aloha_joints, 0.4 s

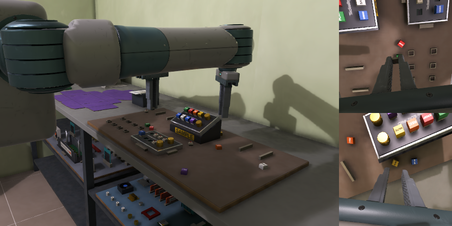R joints 93 10 -94 57 -86 89 -103, 758 -61 104, 0 0 -100, 51 86 0, 29. L joints 91 37 -89 108 91 -91 -15, 578 163 108, 1 1 -100, -100 -5 -1, 15. Torso joints 659. Base. Camera -46 -742 397, 59 75 -28, 79 -61 3
[1.595, 0.640, -1.560, 1.893, 1.581, -1.594, -0.263, 0.11, 1.617, 0.179, -1.635, 0.993, -1.503, 1.547, -1.792, 0.22, 0.659, 0.000, 0.000, 0.000]

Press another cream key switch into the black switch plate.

[1.573, 0.492, -1.550, 2.010, 1.578, -1.588, -0.037, 0.06, 1.573, 0.189, -1.653, 1.026, -1.534, 1.497, -1.771, 0.22, 0.659, 0.000, 0.000, 0.000]
